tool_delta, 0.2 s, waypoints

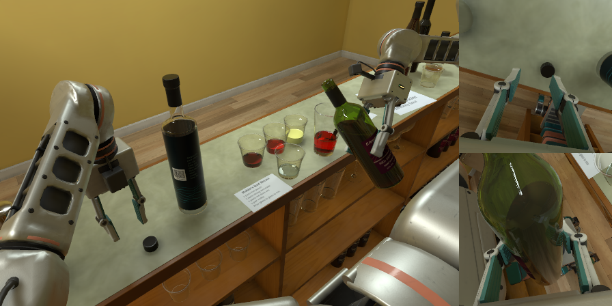R 297 422 582, -39 70 -60, -36 49 80, 72. L -239 468 416, 1 100 0, 74 -1 68, 52. Camera 568, -3 59 81, 100 5 0

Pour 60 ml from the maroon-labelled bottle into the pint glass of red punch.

R493511477522516529490 L501497496500500499500
